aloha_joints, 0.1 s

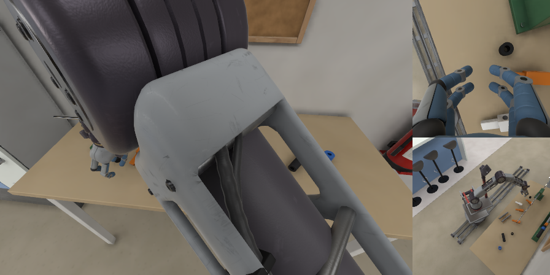R joints -75 47 83 11 35 59, 447 699 70, -4 27 -96, 99 14 0, 29, tips 18 -23 147, 18 23 147, -18 23 147, -18 -23 147. Torso joints 386. Base. Head 30 44. Camera 292 230 561, 63 35 -69, 49 -87 0
[-1.313, 0.826, 1.449, 0.191, 0.616, 1.032, 0.23, 0.018, -0.023, 0.147, 0.018, 0.023, 0.147, -0.018, 0.023, 0.147, -0.018, -0.023, 0.147, 0.386, 0.000, 0.000, 0.000, 0.515, 0.767]

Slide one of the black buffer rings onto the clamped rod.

[-1.295, 0.878, 1.340, 0.175, 0.672, 1.056, 0.23, 0.018, -0.023, 0.147, 0.018, 0.023, 0.147, -0.018, 0.023, 0.147, -0.018, -0.023, 0.147, 0.386, 0.000, 0.000, 0.000, 0.515, 0.767]
